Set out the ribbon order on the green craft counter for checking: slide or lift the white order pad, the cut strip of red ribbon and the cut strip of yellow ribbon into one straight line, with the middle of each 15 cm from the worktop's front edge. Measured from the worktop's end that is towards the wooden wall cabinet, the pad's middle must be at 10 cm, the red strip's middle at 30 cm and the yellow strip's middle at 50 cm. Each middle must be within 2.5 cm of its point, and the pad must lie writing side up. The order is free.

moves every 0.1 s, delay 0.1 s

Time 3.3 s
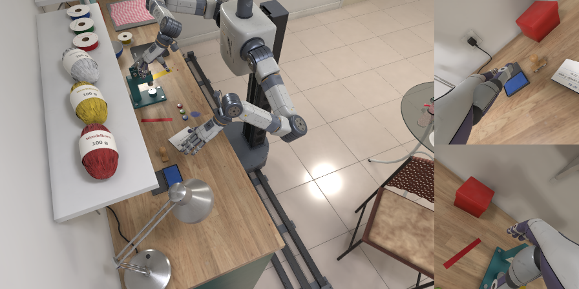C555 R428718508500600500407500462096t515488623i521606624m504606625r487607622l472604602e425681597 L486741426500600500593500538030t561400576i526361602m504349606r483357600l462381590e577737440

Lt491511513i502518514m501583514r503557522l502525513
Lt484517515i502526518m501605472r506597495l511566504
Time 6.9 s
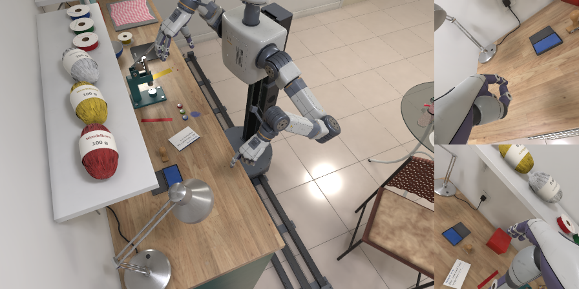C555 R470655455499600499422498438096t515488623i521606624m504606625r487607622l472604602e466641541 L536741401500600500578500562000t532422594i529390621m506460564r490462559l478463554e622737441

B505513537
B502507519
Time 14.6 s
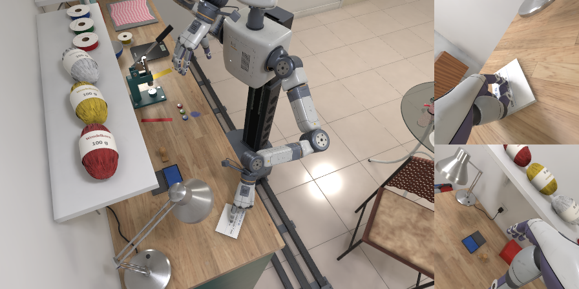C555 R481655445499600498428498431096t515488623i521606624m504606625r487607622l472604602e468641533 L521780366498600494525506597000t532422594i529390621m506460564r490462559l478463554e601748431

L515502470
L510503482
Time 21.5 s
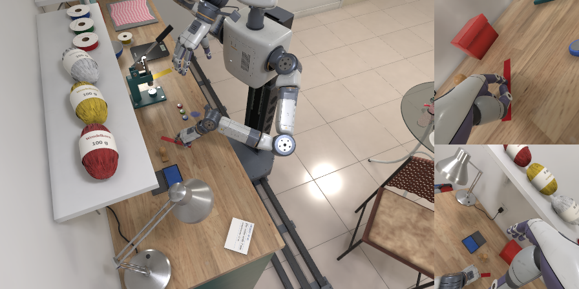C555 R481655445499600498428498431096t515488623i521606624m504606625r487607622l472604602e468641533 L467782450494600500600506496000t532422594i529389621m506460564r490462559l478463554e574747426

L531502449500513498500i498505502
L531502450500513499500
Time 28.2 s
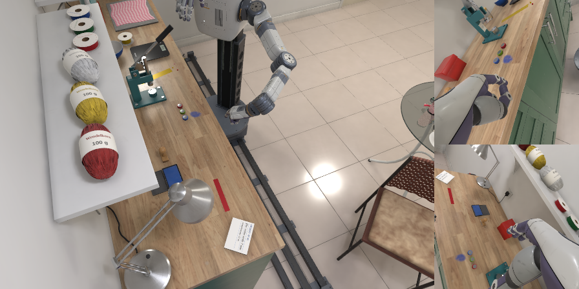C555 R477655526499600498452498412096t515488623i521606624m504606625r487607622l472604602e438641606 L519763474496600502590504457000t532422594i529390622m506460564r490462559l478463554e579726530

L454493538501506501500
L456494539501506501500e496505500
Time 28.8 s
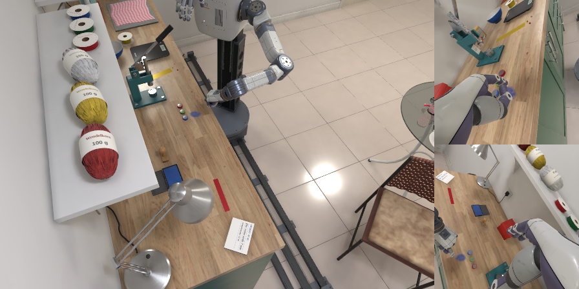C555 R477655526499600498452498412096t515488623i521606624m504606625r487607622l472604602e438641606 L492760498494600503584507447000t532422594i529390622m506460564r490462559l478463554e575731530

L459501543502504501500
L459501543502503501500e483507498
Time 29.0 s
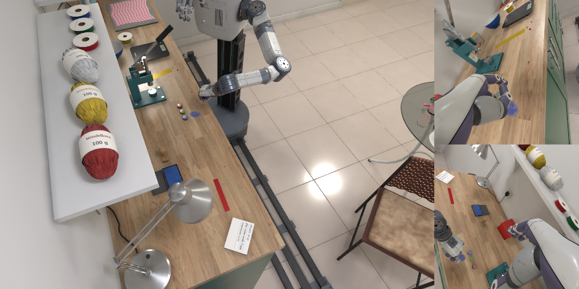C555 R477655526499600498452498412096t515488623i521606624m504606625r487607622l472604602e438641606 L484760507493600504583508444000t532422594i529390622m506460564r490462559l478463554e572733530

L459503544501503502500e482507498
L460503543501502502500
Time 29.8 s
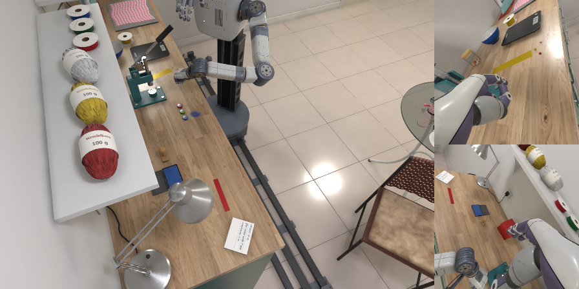C555 R477655526499600498452498412096t515488623i521606624m504606625r487607622l472604602e438641606 L451765542490599507581513443000t532422594i529390622m506460564r490462559l478463554e552741530

L457509540501497501500
L456510538501496501500
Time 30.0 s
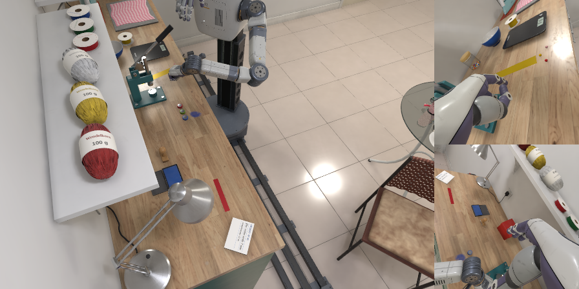C555 R477655526499600498452498412096t515488623i521606624m504606625r487607622l472604602e438641606 L442766550489599508582514445000t532422594i529390622m506460564r490462559l478463554e545742531

L455511537501496502500
L457511534501497502500
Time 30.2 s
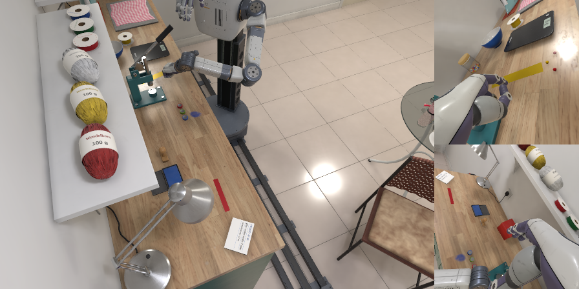C555 R476655526499600498452498412096t515488623i521606624m504606625r487607622l472604602e438641606 L433769558488599508584515447000t532422594i529390622m506460564r490462559l478463554e537744533

L463509528500497501500
L472507521
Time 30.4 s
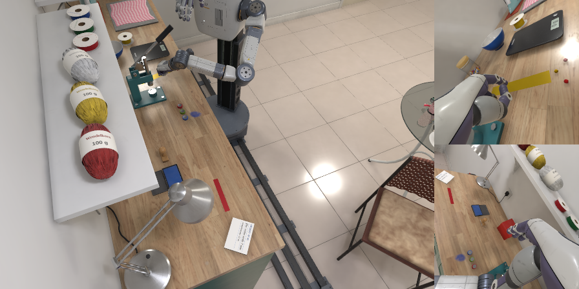C555 R476655526499600498452498412096t515488623i521606624m504606625r487607622l472604602e438641606 L424771565487599508585515450000t532422594i529390622m506460564r490462559l478463554e529746536

L484503511
L494501503500499501500
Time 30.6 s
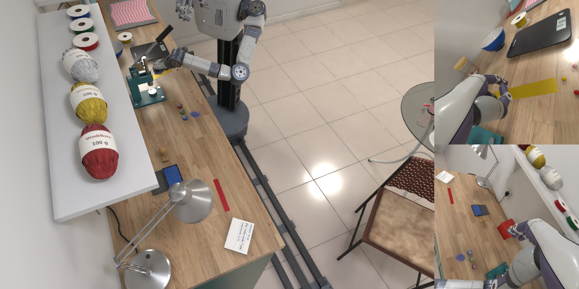C555 R476655526499600498452498412096t515488623i521606624m504606625r487607622l472604602e438641606 L421772567487599508585515450000t532422594i529390622m506460564r490462559l478463554e525746538

hold
hold
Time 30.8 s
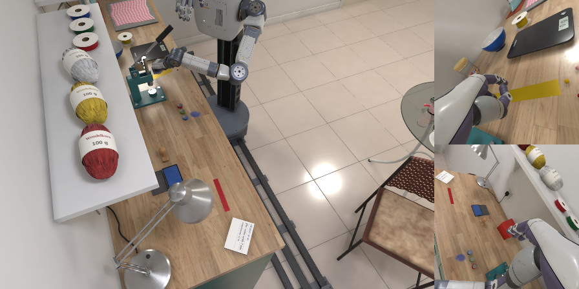C555 R476655526499600498452498412096t515488623i521606624m504606625r487607622l472604602e438641606 L421772567486599508585516450000t532422594i529390622m506460564r490462559l478463554e525746538

hold
hold
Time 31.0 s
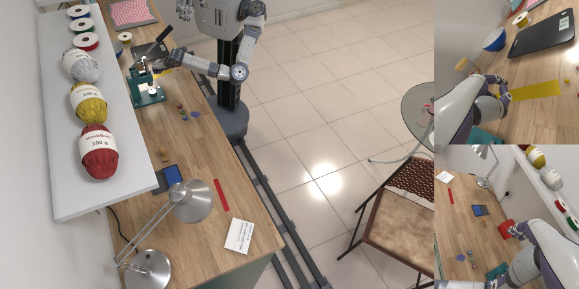C555 R477655526499600498452498412096t515488623i521606624m504606625r487607622l472604602e438641606 L421772567486599508585516450000t532422594i529390622m506460564r490462559l478463554e525746538

L501512500
L502523499500501500500
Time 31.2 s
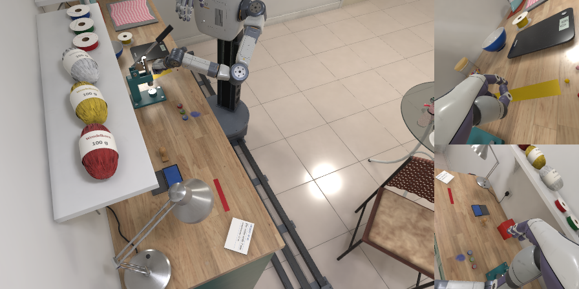C555 R476655526499600498452498412096t515488623i521606624m504606625r487607622l472604602e438641606 L421773567486599508585516450000t532422594i529390622m506460564r490462559l478463554e526747538

L502528499
L500524499
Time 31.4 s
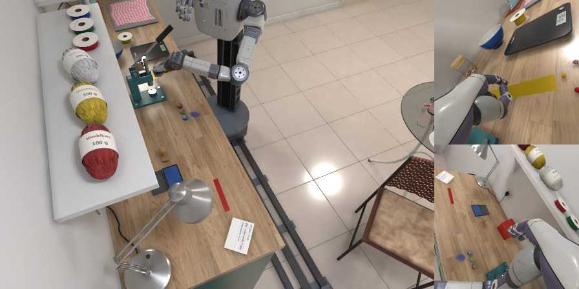C555 R476655526499600498452498412096t515488623i521606624m504606625r487607622l472604602e438641606 L422778567486599508585516450000t532422594i529390622m506460564r490462559l478463554e527749539

L500519500
L500514501
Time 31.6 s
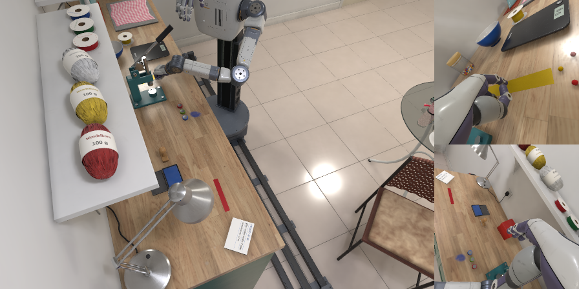C555 R476655526499600498452498412096t515488623i521606624m504606625r487607622l472604602e438641606 L422783567486599508585516450000t532422594i529390622m506460564r490462559l478463554e527751540

L500507500
L500503500
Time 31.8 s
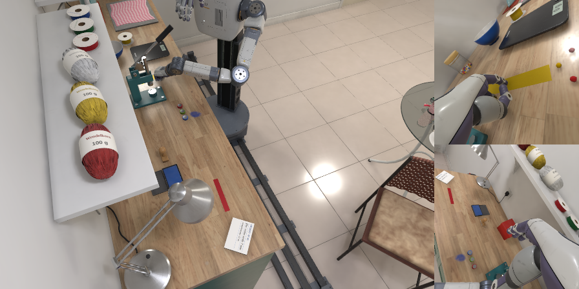C555 R477655526499600498452498412096t515488623i521606624m504606625r487607622l472604602e438641606 L422784567486599508585516450000t532422594i529388621m506460564r490462559l478463554e528752541

hold
Li500502500
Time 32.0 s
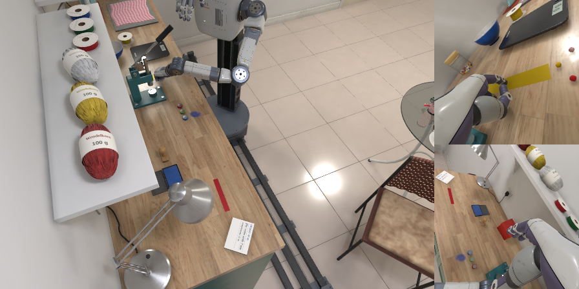C555 R477655526499600498452498412096t515488623i521606624m504606625r487607622l472604602e438641606 L422784567486599508585516450000t532422594i529388621m506460564r490462559l478463554e528752541

Li500503501
L498502500500498500500
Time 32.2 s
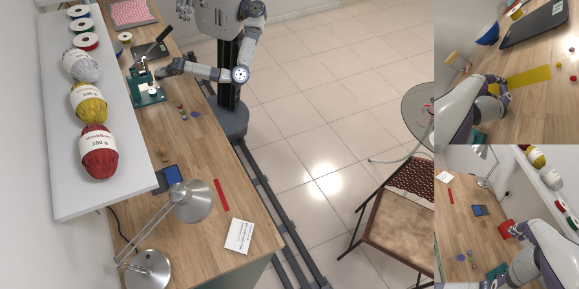C555 R476655526499600498452498412096t515488623i521606624m504606625r487607622l472604602e438641606 L421784567486599508585517450000t532422594i529389621m506460564r490462559l478463554e528752541

L495501501500495500500i500503501
L493502503500491499500i500503501
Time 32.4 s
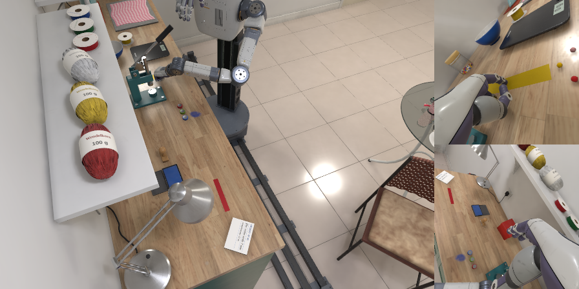C555 R477655526499600498452498412096t515488623i521606624m504606625r487607622l472604602e438641606 L421784567485598508586517452000t532422594i529389621m506460564r490462559l478463554e528753541

L493502505499487499500e498500500
L497502508499484499500e502504501
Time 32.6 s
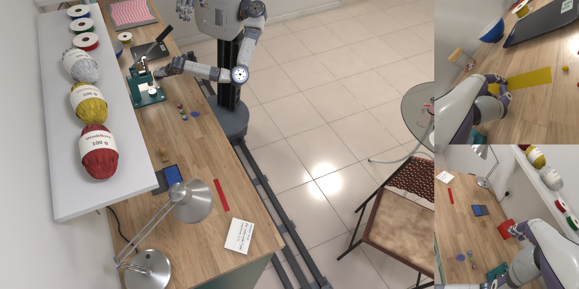C555 R477655526499600498452498412096t515488623i521606624m504606625r487607622l472604602e438641606 L419784568484599506591517462000t532422594i530390621m506460564r490462559l478463554e527753541

L504502511499481499500i499503501
L510502515500479499500
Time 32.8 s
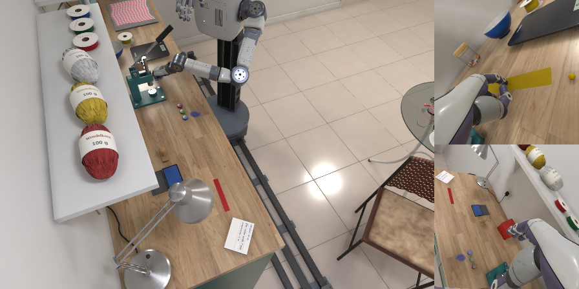C555 R476655526499600498452498412096t515488623i521606624m504606625r487607622l472604602e438641606 L419784570484599505594517471000t532422594i529390621m506460564r490462559l478463554e528754542

L513502517500479499500
L516502519500479499500
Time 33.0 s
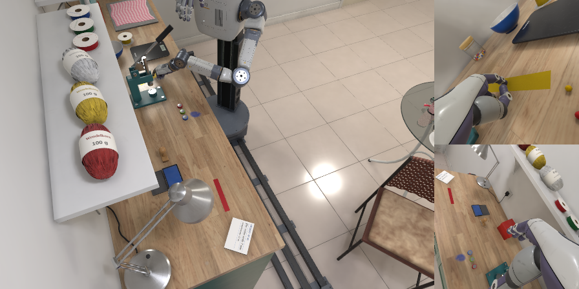C555 R477655526499600498452498412096t515488623i521606624m504606625r487607622l472604602e438641606 L422784573483599503597517485000t532422594i528389621m506460564r490462559l478463554e530758544

L518502519499479499500
L520502520499478499500
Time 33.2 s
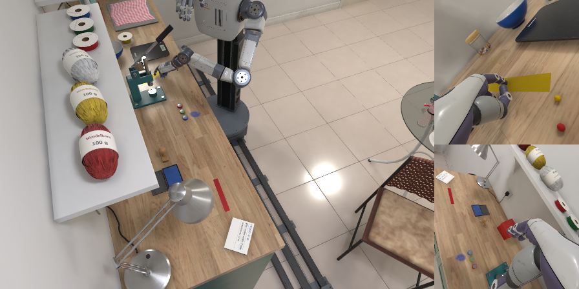C555 R476655526499600498452498412096t515488623i521606624m504606625r487607622l472604602e438641606 L425784577483599500599517499000t532422594i529389621m506460564r490462559l478463554e532762547

L520502519500478499500i500504502
L520502520500478499500
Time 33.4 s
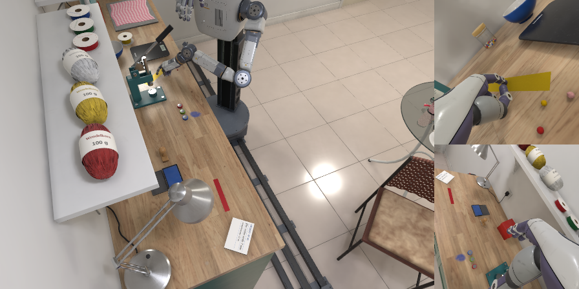C555 R476655526499600498452498412096t515488623i521606624m504606625r487607622l472604602e438641606 L430784582483598497597517517000t532422594i529389621m506460564r490462559l478463554e533767552

L520501519500479498500
L518501518500479498500i500505502
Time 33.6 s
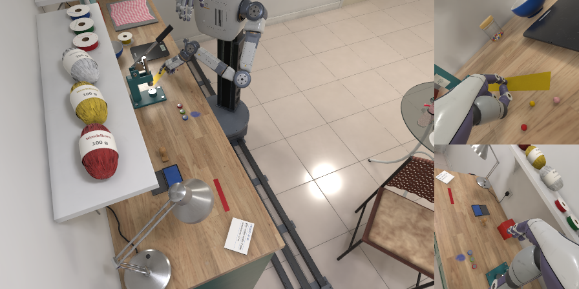C555 R477655526499600498452498412096t515488623i521606624m504606625r487607622l472604602e438641606 L433784584483599495595517528000t532422594i529389621m506460564r490462559l478463554e533771557

L515502516500478499500
L512502512500478499500i500505502
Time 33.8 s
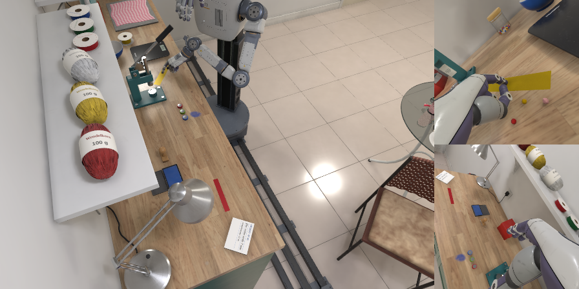C555 R476655526499600498452498412096t515488623i521606624m504606625r487607622l472604602e438641606 L436784587484598493590517541000t532422594i529389621m506460564r490462559l478463554e532774562

L509502508500479498500i499505502
L506502499500480498500
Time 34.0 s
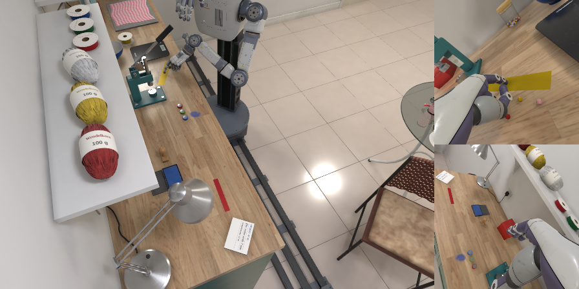C555 R477655526499600498452498412096t515488623i521606624m504606625r487607622l472604602e438641606 L438784589486599491581517556000t532422594i530390621m506460564r490462559l478463554e530777567

L505502489500481498500i499505501
L509502478500483499500e501500502
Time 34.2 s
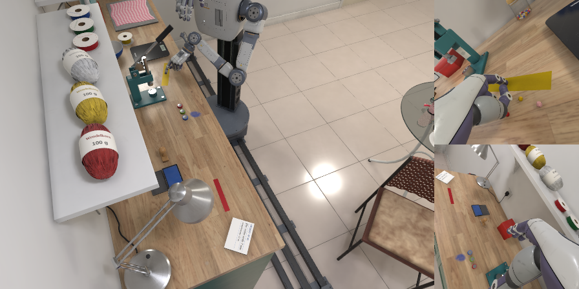C555 R476655527499600498452498412096t515488623i521606624m504606625r487607622l472604602e438641606 L439784588487599489575517564000t532422594i530391622m506460564r490462559l478463554e528778570

L515503469500485499500i498504501e510499494
L522503462500487499500e520499488
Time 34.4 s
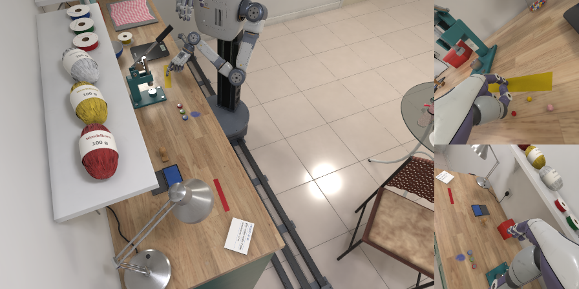C555 R476655527499600498452498412096t515488623i521606624m504606625r487607622l472604602e438641606 L442784580488598487567518572000t532422594i529391621m506460564r490462559l478463554e530777569

L528503458501489498500e527499486
L531502456501490498500e533497484
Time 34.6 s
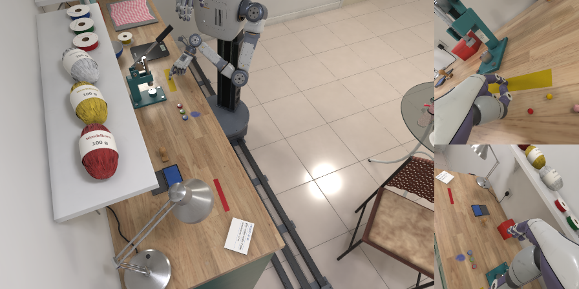C555 R476655526499600498452498412096t515488623i521606624m504606625r487607622l472604602e438641606 L446784574488598487563517576000t532422594i529391621m506460564r490462559l478463554e535777566

L533502456501492499500i499503501e536496484
L533503456500494499500e540494484
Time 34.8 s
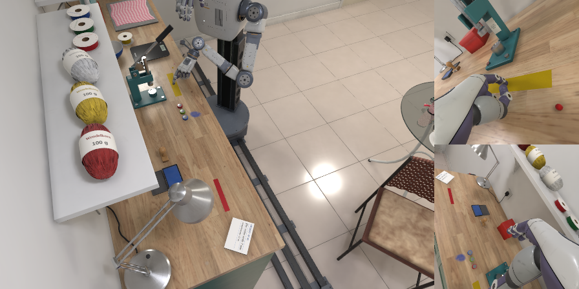C555 R476655526499600498452498412096t515488623i521606624m504606625r487607622l472604602e438641606 L453784566489599487559517579000t532422594i529391621m506460564r490462559l478463554e542777563

L534503455500496499500i499502501e543491483
L535502453
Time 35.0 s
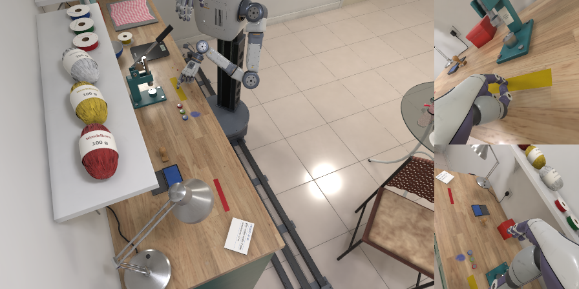C555 R476655526499600498452498412096t515488623i521606624m504606625r487607622l472604602e438641606 L461784555490598486556518581000t532422594i529390621m506460564r490462559l478463554e551775559

L535502452501500499500
L535502450501503498500
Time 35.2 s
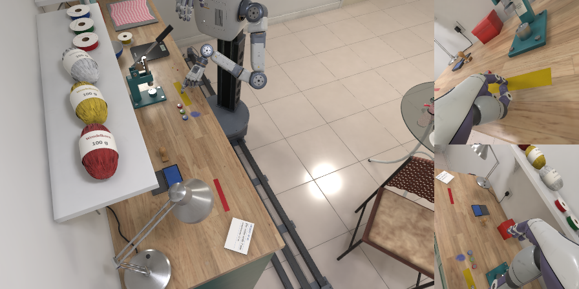C555 R476655526499600498452498412096t515488623i521606624m504606625r487607622l472604602e438641606 L466784548490598486557517581000t532422594i529390621m506460564r490462559l478463554e560772556

L534502449501505499500
L533502448501506499500i498503502e552469486
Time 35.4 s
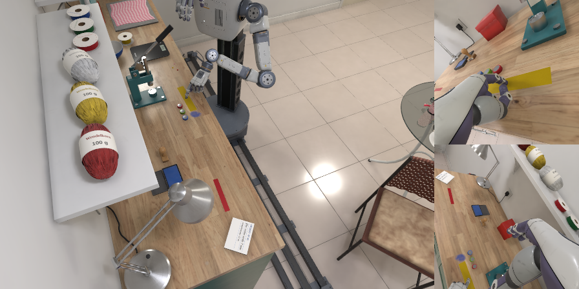C555 R476655527499600498452498412096t515488623i521606624m504606625r487607622l472604602e438641606 L472784538490599487560517578000t532422594i529390621m506460564r490462559l478463554e570767553

L533502447501506499500e549466487
L532502445500507499500e543465489
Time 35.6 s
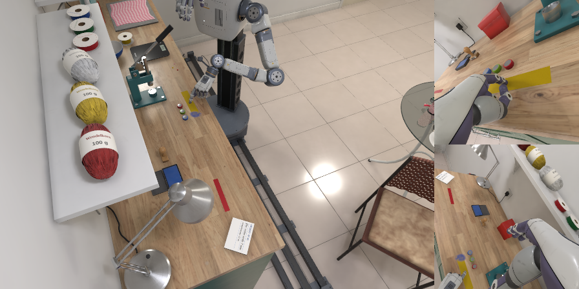C555 R477655527499600498452498412096t515488623i521606624m504606625r487607622l472604602e438641606 L478784528489599487563517576000t532422594i529389621m506460564r490462559l478463554e580761550

L530502445501507499500
L528502445501507499500
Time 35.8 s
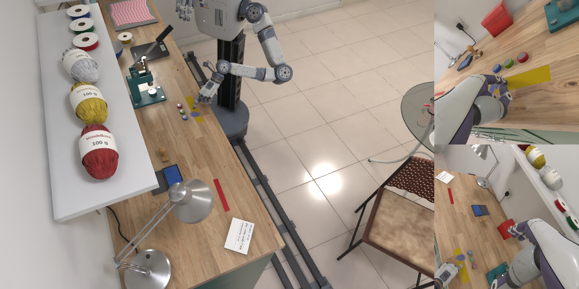C555 R477655527499600498452498412096t515488623i521606624m504606625r487607622l472604602e438641606 L485784515488599488568517571000t532422594i528389622m506460564r490462559l478463554e588754549

L526502444501506499500i499505501
L524503442501505499500
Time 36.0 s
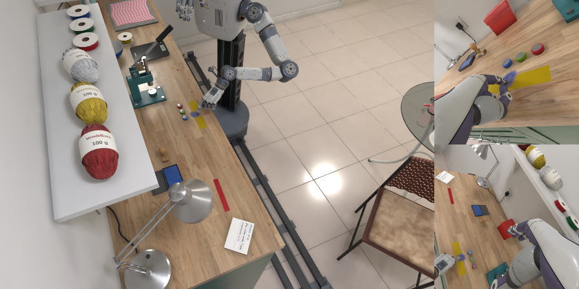C555 R477655527499600498452498412096t515488623i521606624m504606625r487607622l472604602e438641606 L489784506488599488571517569000t532422594i528390622m506460564r490462559l478463554e593749548

L521502441501505499500
L517502441500504499500
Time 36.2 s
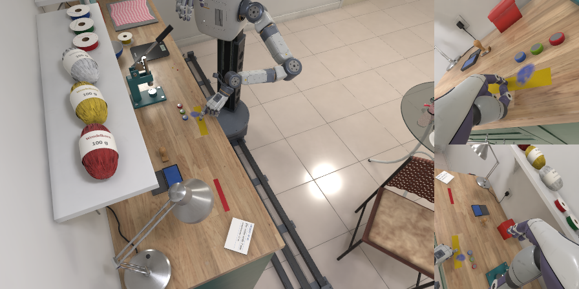C555 R477655527499600498452498412096t515488623i521606624m504606625r487607622l472604602e438641606 L493784495488599489573517566000t532422594i528391621m506460564r490462559l478463554e594745546

L513503441500503499500
L508503442
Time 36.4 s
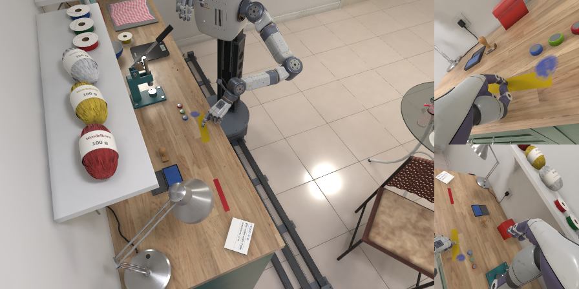C555 R477655527499600498452498412096t515488623i521606624m504606625r487607622l472604602e438641606 L495784484487599489575517564000t532422594i528391621m506460564r490462559l478463554e592743543

L506502442
L503502443501499499500
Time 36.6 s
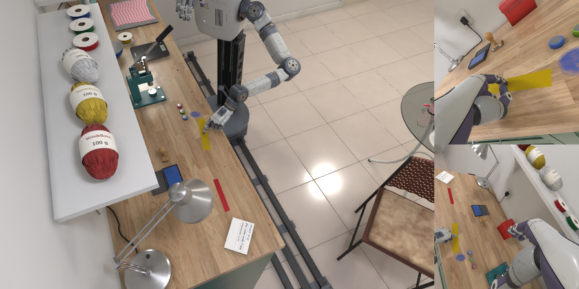C555 R477655527499600498452498412096t515488623i521606624m504606625r487607622l472604602e438641606 L496784469487599489575517564000t532422594i528391622m506460564r490462559l478463554e588743540

L502503443500498499500i500502501
L500503445500498499500
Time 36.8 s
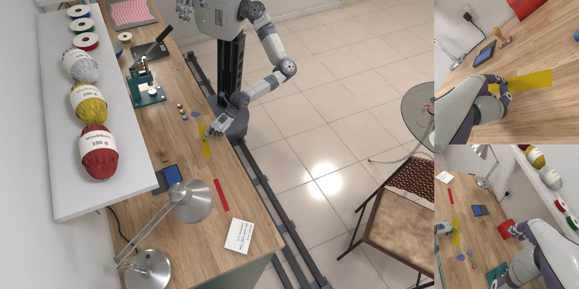C555 R477655527499600498452498412096t515488623i521606624m504606625r487607622l472604602e438641606 L496784461487599489574517565000t532422594i528391622m506460564r490462559l478463554e581742537

L499503448500497499500
L498502456i499502501
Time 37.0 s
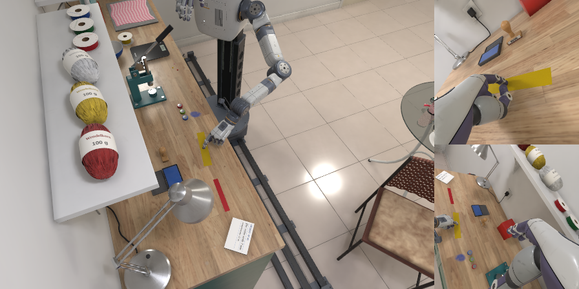C555 R477655527499600498452498412096t515488623i521606624m504606625r487607622l472604602e438641606 L496784448487599489573517566000t532422594i529391621m506460564r490462559l478463554e573741534

L499502469500498499500
L500503482
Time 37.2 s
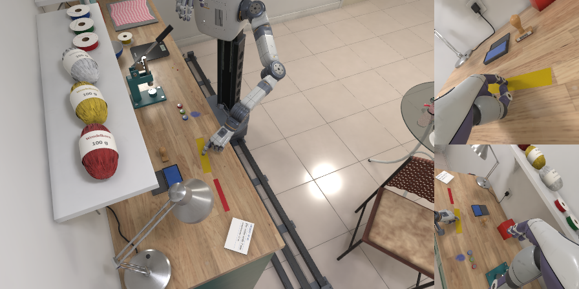C555 R476655526499600498452498412096t515488623i521606624m504606625r487607622l472604602e438641606 L496784444487599489573517566000t532422594i529390621m506460564r490462559l478463554e566740531

hold
hold
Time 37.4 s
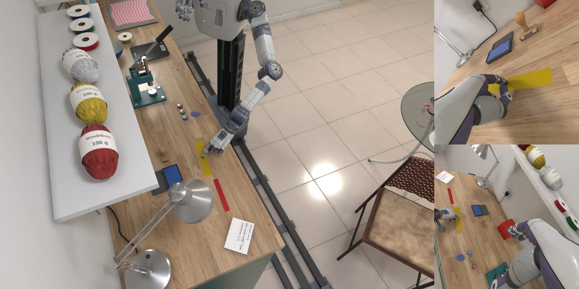C555 R476655527499600498452498412096t515488623i521606624m504606625r487607622l472604602e438641606 L496784442487599489573517567000t532422594i529390621m506460564r490462559l478463554e564740531

L501502499
L500502499501499499500
hold
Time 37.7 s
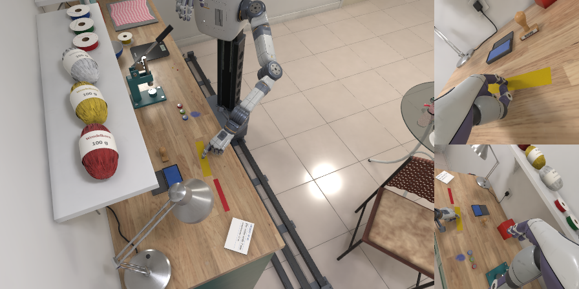C555 R476655527499600498452498412096t515488623i521606624m504606625r487607622l472604602e438641606 L496784442488599488573517567000t532422594i529390621m506460564r490462559l478463554e564739531

hold
L501491500
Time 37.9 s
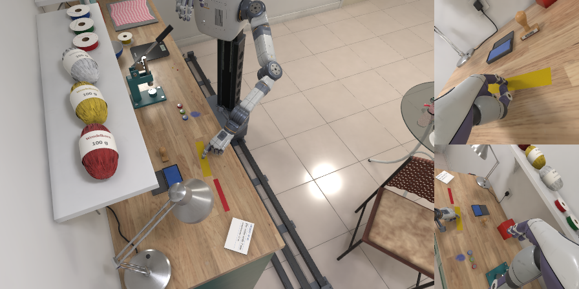C555 R476655527499600498452498412096t515488623i521606624m504606625r487607622l472604602e438641606 L496784442488599489572517567000t532422594i529390621m506460564r490462559l478463554e564739531

L502479500e507488497
L505465500i500501500
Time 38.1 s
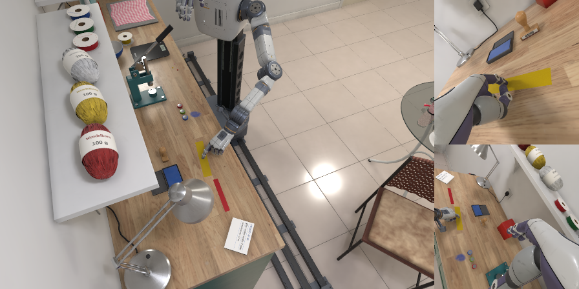C555 R476655526499600498452498412096t515488623i521606624m504606625r487607622l472604602e438641606 L496782442488599489572516567000t532422594i528392622m506460564r490462559l478463554e566738530

L509460504i500498499
L518460508
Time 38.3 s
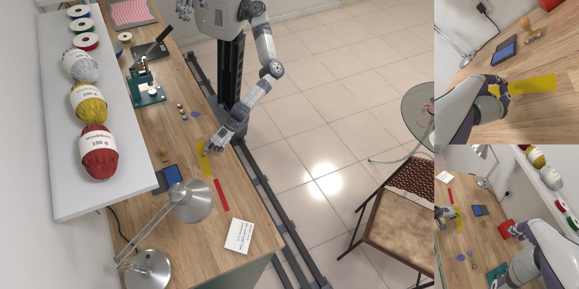C555 R476655526499600498452498412096t515488623i521606624m504606625r487607622l472604602e438641606 L497775442488599489572516567000t532422594i528392622m506460564r490462559l478463554e568734529

L525466511
L525472510
